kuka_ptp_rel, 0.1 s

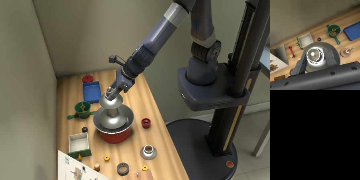R joints -28 26 101 -47 28 -109, 537 171 258, 62 -5 -78, -9 -100 -1, 46. Torso joints 524. Camera 533 939 942, -10 -74 -66, -99 15 -3

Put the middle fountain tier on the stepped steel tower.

PTP_REL {A1 0.01, A2 1.20, A3 0.53, A4 -2.71, A5 -1.11, A6 3.01}
GRIP(35.9)
